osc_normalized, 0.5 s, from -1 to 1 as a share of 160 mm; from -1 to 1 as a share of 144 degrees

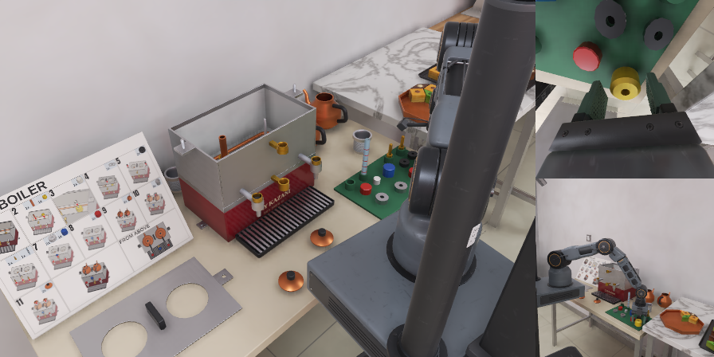R 382 -418 776, -1 0 -100, 63 -78 0, 60. Base. Camera -268 540 1604, 66 -40 -63, -55 -83 -5

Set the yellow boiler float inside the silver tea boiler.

[0.000, 0.000, -0.048, 0.004, 0.000, 0.000, 0.57, 0.000, 0.000, 0.000]
